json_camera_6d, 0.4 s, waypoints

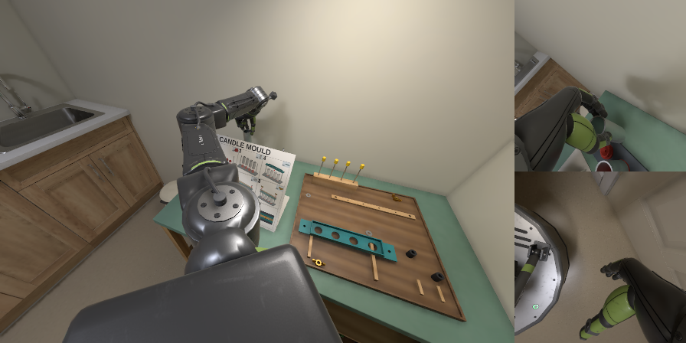R 196 984 382, -74 49 45, 67 61 43, 96, tips 15 -12 123, 21 106 124, 4 106 125, -13 107 122, -28 104 102. L -43 -203 853, 6 70 71, 66 51 -55, 28, tips 15 -24 124, 24 -63 125, 6 -71 126, -10 -43 56, -22 -42 51. Base. Head 73 42. Camera 1425, 0 -74 -67
{"right": {"position": [0.196, 0.984, 0.382], "rotation": [0.063, -0.623, 0.779, 0.666, 0.608, 0.432], "gripper": 0.096, "thumb": [0.015, -0.012, 0.123], "index": [0.021, 0.106, 0.124], "middle": [0.004, 0.106, 0.125], "ring": [-0.013, 0.107, 0.122], "little": [-0.028, 0.104, 0.102]}, "left": {"position": [-0.043, -0.203, 0.853], "rotation": [0.751, -0.499, 0.432, 0.658, 0.511, -0.554], "gripper": 0.028, "thumb": [0.015, -0.024, 0.124], "index": [0.024, -0.063, 0.125], "middle": [0.006, -0.071, 0.126], "ring": [-0.010, -0.043, 0.056], "little": [-0.022, -0.042, 0.051]}, "base": [0.000, 0.000, 0.000], "head": [1.273, 0.730]}

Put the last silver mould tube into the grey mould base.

{"right": {"position": [0.196, 0.985, 0.382], "rotation": [0.063, -0.624, 0.779, 0.666, 0.608, 0.433], "gripper": 0.096, "thumb": [0.015, -0.012, 0.123], "index": [0.021, 0.106, 0.124], "middle": [0.004, 0.106, 0.125], "ring": [-0.013, 0.107, 0.122], "little": [-0.028, 0.104, 0.102]}, "left": {"position": [-0.089, -0.158, 0.833], "rotation": [0.773, -0.465, 0.431, 0.633, 0.534, -0.560], "gripper": 0.013, "thumb": [0.013, -0.039, 0.120], "index": [0.023, -0.061, 0.124], "middle": [0.006, -0.057, 0.121], "ring": [-0.010, -0.043, 0.056], "little": [-0.021, -0.041, 0.052]}, "base": [0.000, 0.000, 0.000], "head": [1.272, 0.730]}
